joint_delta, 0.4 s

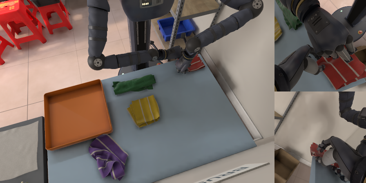R joints 42 24 -98 108 26 -9 13, 259 162 30, 0 57 -82, -1 82 57, 20, tips 15 29 124, 24 64 125, 6 65 125, -10 40 66, -21 39 60. L joints 71 42 -103 120 64 -73 -7, 354 163 29, 0 57 -82, -1 82 57, 20, tips 15 -29 124, 24 -64 125, 6 -65 125, -10 -40 66, -22 -39 59. Torso joints 706. Base. Camera 829 -262 847, -44 10 -89, 28 96 -3

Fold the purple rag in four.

R526549492553511490505504t500496500i500504500m500504500r500500500l500500499 L507462520496518483523505t500504500i500495500m500496500r500500500l500500500 B500500500
